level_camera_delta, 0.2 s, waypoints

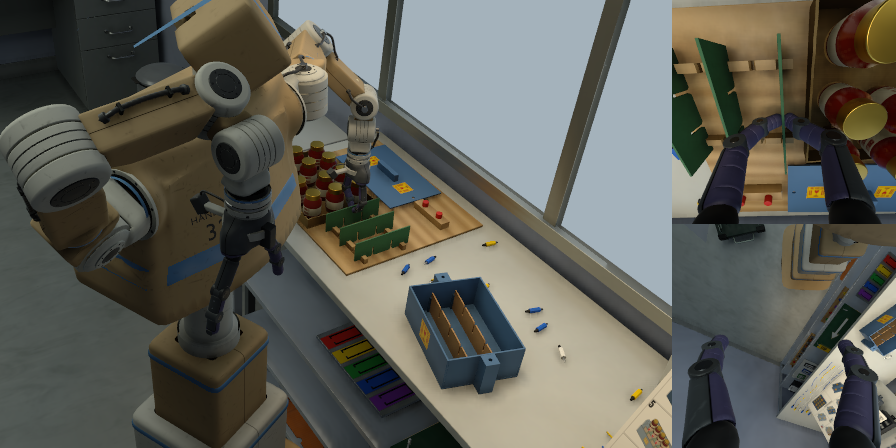R -72 711 787, 0 100 0, 53 0 85, 126, tips 0 -74 146, 0 74 147. L 128 1156 1644, 0 100 0, -53 0 85, 0, tips 0 6 146, 0 -8 146. Base. Camera 1222, 4 59 80, 100 -7 0

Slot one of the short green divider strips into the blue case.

R500500500500500500500 L500492500t500490495i500515493 B500500500
